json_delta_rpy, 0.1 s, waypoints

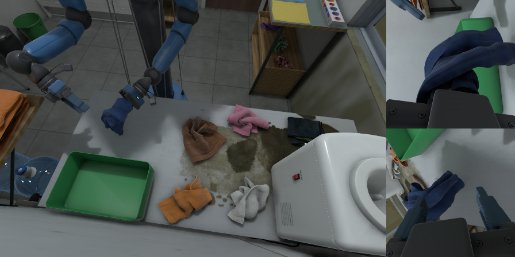R 494 -114 935, 23 63 -74, -26 -69 -67, 80. L 495 20 924, 86 -49 -15, -2 27 -96, 10. Base. Camera 824 367 1540, -45 -5 -89, -14 99 2

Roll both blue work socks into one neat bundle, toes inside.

{"right": {"position": {"x": 0.0, "y": -0.1, "z": 0.0}}, "left": {"position": {"x": 0.3, "y": 1.7, "z": 9.2}, "rotation": {"roll": 11.8, "pitch": -6.7, "yaw": -2.8}, "grip": 0.06}, "base": {"forward": 0.0, "left": 0.4, "turn_left": 0.0}}
